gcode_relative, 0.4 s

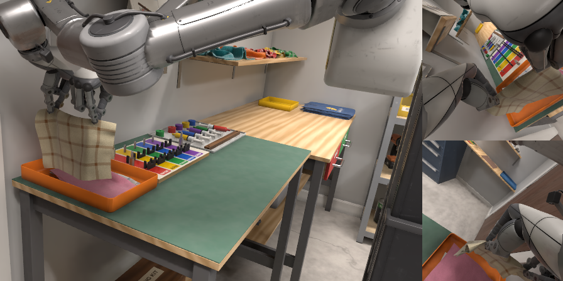R 595 289 209, 10 0 -99, 0 100 0, 0, tips 15 31 134, 20 42 131, 7 49 68, -11 47 60. L 736 270 210, 22 0 -98, 1 100 0, 0, tips 17 -40 135, 18 -54 135, 7 -48 68, -11 -46 60. Base. Camera 11 885 434, 40 -87 -29, -89 -45 11

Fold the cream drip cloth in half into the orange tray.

T1 G91 G1 X0.1 Y-0.1 Z-0.4
T2 G91 G1 X0.5 Y0.0 Z0.2 A0.0 B0.0 C0.0 S0.3
